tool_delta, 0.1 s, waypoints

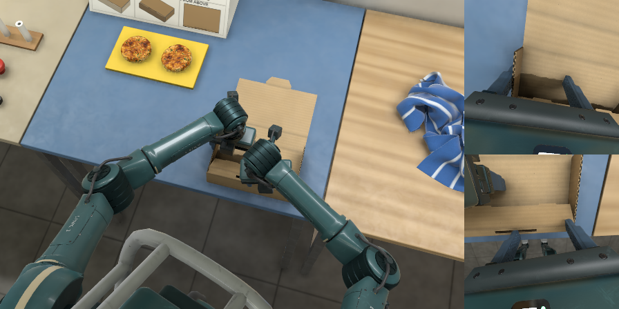R 56 1122 423, 11 99 12, 99 -10 -7, 83. L -34 1167 531, -1 100 6, 96 3 -28, 83. Base. Camera 1184, -3 91 40, 100 3 0

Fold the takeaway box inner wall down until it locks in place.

R500500510505497501501 L494499513504499501501 B500500500
